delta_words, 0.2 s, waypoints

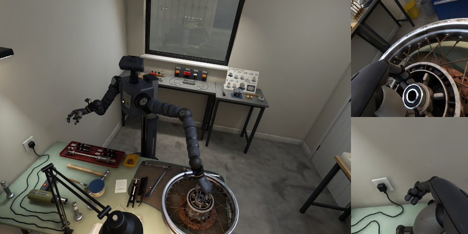R -682 903 1207, -27 57 -77, -94 0 33, 47, tips 15 16 124, 24 77 125, 6 78 125, -10 40 66, -21 39 60. L 260 1008 713, -3 100 -1, -72 -1 70, 40, tips 15 -19 124, 24 -74 125, 6 -73 125, -10 -43 56, -22 -42 51. Base. Camera 1157, 6 54 84, 99 -11 0

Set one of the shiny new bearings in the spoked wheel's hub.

R right 0t500500500i500500500r500500500l500500500 L right 0 tipaway 0 close 13t500501500i500499500m500499500r499500501l500500500
